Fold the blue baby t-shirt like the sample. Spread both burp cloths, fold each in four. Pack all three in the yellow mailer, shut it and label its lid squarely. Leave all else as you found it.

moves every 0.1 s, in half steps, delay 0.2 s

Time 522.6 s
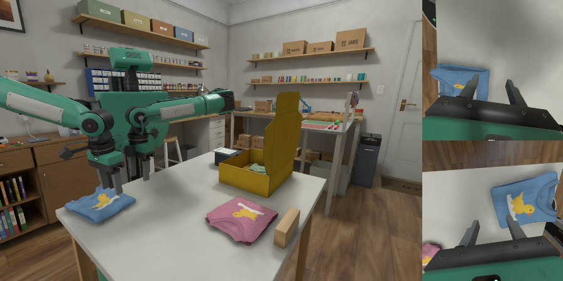C515 R421577397504600507415500553060e333489391 L434575419497600494585500447061e514511477

R459516483497490503500e469520503 L453514488500490500500
R478506493 L475508495500494500500
hold
hold
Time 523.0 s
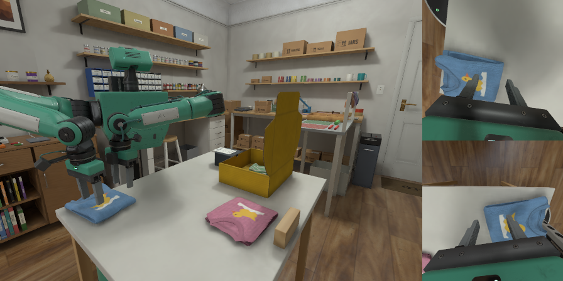C515 R411581392503600506412500547060e321497392 L423579416497600495588500453061e503513469

hold
hold
hold
hold
R503498503
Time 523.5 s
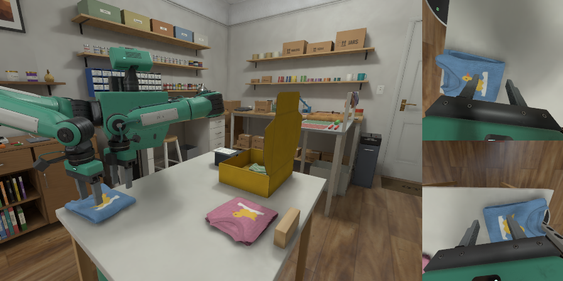C515 R410581391502600506412499547060e320497392 L422579415497600495589500454061e502513468

hold
hold
hold
R505514506503500500500 L506516500500500503500
R512534511506500500500 L509534498498500504500
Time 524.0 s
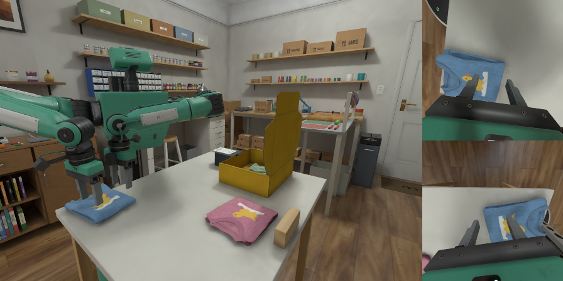C515 R410581391502600506412499547060e320497392 L422579416497600495589500454061e502513468

R515546511507500502500 L510546496497500505500
R512548508 L507548496497500505500
R507546505503500500500e518532487 L504546499498500504500
R501540504e506540489 L500542503
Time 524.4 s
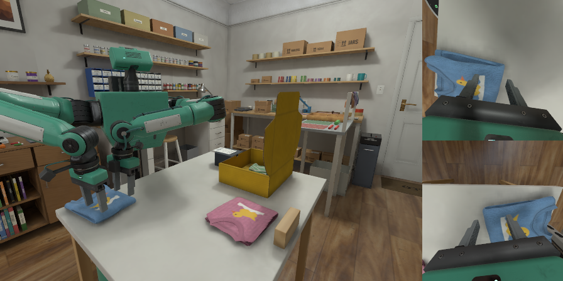C515 R412589393502600510412497547060e324500390 L424587414494600493589502454061e504517469

R500534503e503534492 L500534503
R500526503 L500524503
L503512503
L503508503
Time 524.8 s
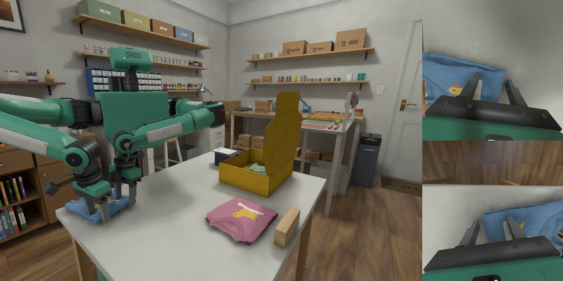C515 R412597393502599511412496547060e326506388 L424595414493600493589503454061e504523469

R501506502 L501508502499500498500
hold
L503508503
hold
